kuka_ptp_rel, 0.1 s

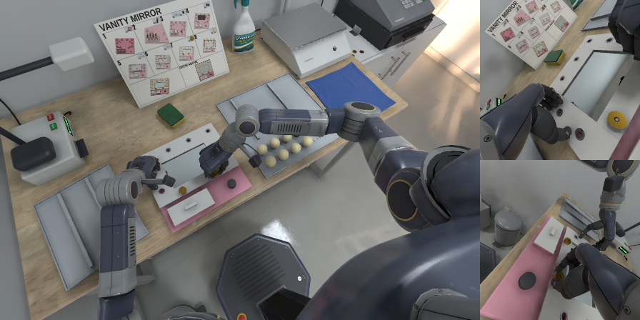R joints 28 60 -90 87 82 -57 -36, 428 28 925, -1 1 -100, 3 100 1, 6, tips 15 31 124, 16 59 124, 6 45 62, -10 43 55, -22 42 51. L joints 62 39 -77 97 40 -66 0, 513 206 922, 1 0 -100, -93 38 -1, 50, tips 15 -14 124, 21 -79 126, 4 -78 125, -13 -80 122, -28 -82 109. Torso joints 656. Base. Camera 153 118 1611, 37 -24 -90, -49 -87 3

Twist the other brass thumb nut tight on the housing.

R: PTP_REL {A1 0.04, A2 -0.01, A3 0.00, A4 -0.04, A5 0.06, A6 0.00, A7 -0.09}
R: GRIP(0.0)
L: PTP_REL {A1 -0.18, A2 0.05, A3 0.04, A4 -0.07, A5 -0.05, A6 -0.01, A7 0.11}
L: GRIP(50.3)
